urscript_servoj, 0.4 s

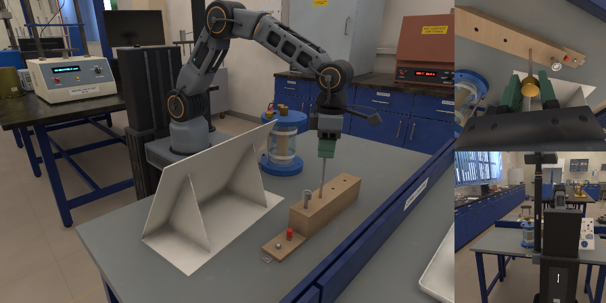R joints -10 29 90 0 61 -21, 547 88 1042, 0 0 -100, 51 -86 0, 28. Torso joints 539. Base. Camera 875 -553 1334, -68 62 -39, 68 74 -3
servoj([-0.1786, 0.5018, 1.5714, 0.0028, 1.0692, -0.3607])
rq_move(180)
set_torso([0.539])
set_base([0.000, 0.000, 0.0000])

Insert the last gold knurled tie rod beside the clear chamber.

servoj([-0.1790, 0.4868, 1.5596, 0.0028, 1.0952, -0.3602])
rq_move(255)
set_base([0.000, 0.000, 0.0001])
